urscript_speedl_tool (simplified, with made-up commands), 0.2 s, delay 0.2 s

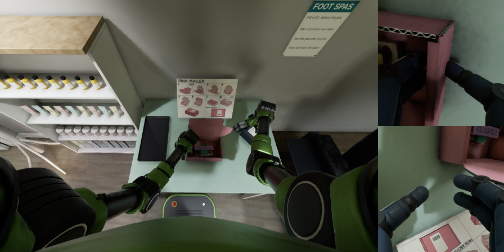R 316 847 455, -64 76 -12, -74 -65 -16, 27, tips 0 -23 145, 12 22 146, -12 22 147. L -16 937 337, 21 98 1, -98 21 2, 2, tips 0 11 141, 12 -8 146, -12 -9 146. Base. Head 0 60. Camera 976, 0 87 50, 100 0 0

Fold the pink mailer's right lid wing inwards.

right: speedl(in_tool([-0.021, 0.069, 0.067, 0.00, 0.00, 0.00]), a=5)
right: rq_move(199)
right: set_thumb([0.000, 0.000, 0.000])
right: set_index([0.000, 0.000, 0.000])
right: set_middle([0.000, 0.000, 0.000])
left: speedl(in_tool([-0.002, 0.000, 0.001, 0.00, 0.00, 0.00]), a=5)
left: rq_move(255)
left: set_thumb([0.000, 0.000, 0.000])
left: set_index([0.000, 0.000, 0.000])
left: set_middle([0.000, 0.000, 0.000])
set_base([0.000, 0.000, 0.00])
set_head([0.00, 0.00])
